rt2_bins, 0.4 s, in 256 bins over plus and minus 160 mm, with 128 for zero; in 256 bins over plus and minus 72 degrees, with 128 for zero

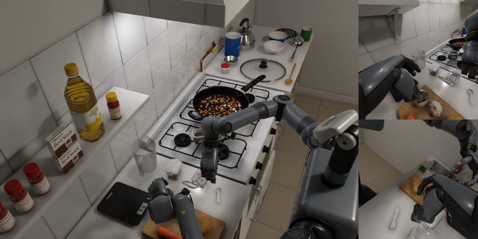R 457 -52 151, -12 5 -99, -15 99 7, 15, tips 18 24 107, 26 66 108, 6 44 75, -13 40 67. L 560 135 223, -8 -50 -86, -89 43 -17, 60, tips 17 -9 124, 27 -85 125, 6 -85 125, -16 -86 121. Camera 159 712 1171, 38 -66 -65, -89 -46 -6

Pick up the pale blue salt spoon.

0 121 134 119 126 118 182 221 127 128 129 128 131 129 128 128 128 128 128 129 128 128 128 128 128 128 95 128 128 128 128 128 128 128 128 128 128 128 128
